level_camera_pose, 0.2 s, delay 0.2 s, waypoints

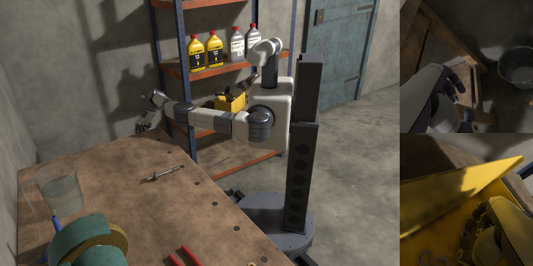R 156 1013 2142, 0 100 3, 14 -3 99, 7, tips 18 31 107, 19 61 108, 6 44 64, -10 42 57, -22 41 52. L -361 782 1403, 0 100 0, 67 0 74, 17, tips 17 -24 106, 17 -69 108, 6 -43 74, -10 -40 66, -22 -39 60. Base. Camera 1015, -4 49 87, 100 7 0
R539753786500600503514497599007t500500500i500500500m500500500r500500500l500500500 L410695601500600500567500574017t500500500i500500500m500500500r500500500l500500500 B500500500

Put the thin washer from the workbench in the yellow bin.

R539754786500600502514498599004t500501500i500498500l501499501 L410696601500600500567500574018m500500499r500500499
